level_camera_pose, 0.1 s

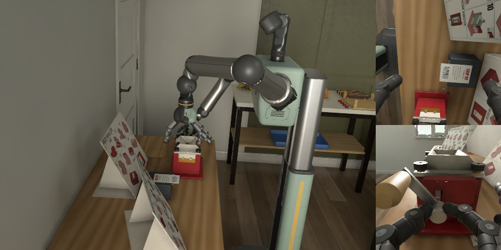R 68 805 1968, -2 8 -100, -100 -9 1, 11, tips 0 -16 143, 23 78 145, 0 13 145, -23 81 144. L 18 603 1424, 1 100 0, -100 1 3, 106, tips 0 69 145, 23 -102 129, 0 -54 146, -23 -104 128. Base. Camera 909, 2 35 94, 100 -6 0
R517701742498508400400491501011t500500500i500500500m500500500r500500500 L504651606501600500400501503106t500500500i500500500m500500500r500500500 B500500500

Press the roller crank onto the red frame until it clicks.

R517701741498507400400491501000t500533479i500501500m500455465 L505651606501600500400501503105i500499499
